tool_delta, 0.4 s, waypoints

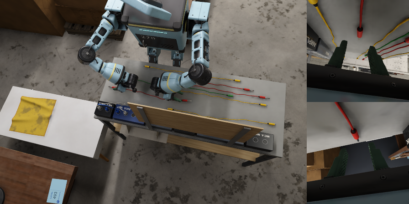R -425 1382 663, -70 69 19, -25 1 -97, 44. L 21 1381 555, 70 70 -16, 25 -2 97, 44. Base. Camera 1441, -11 93 35, 99 11 0

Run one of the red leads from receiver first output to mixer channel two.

R503500502500493500500 L505500505501493500500 B500500500
